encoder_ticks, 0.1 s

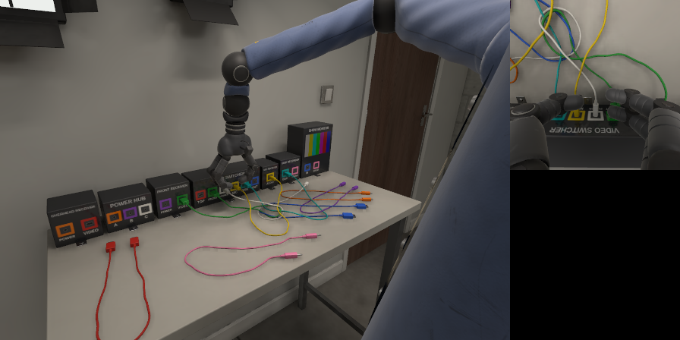R joints 115 32 -123 103 -65 11 72, 798 -184 84, 9 0 -100, 6 100 0, 35, tips 0 -29 159, 15 25 160, -15 32 161. Torso joints 659. Base. Camera 82 250 423, 77 -55 -33, -59 -81 0
3356,2411,646,3224,1312,2174,2871,35,0,-29,159,15,25,160,-15,32,161,659,0,0,2048

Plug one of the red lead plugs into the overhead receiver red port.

3344,2345,668,3216,1314,2177,2950,32,0,-29,159,15,26,160,-15,26,160,659,0,0,2047
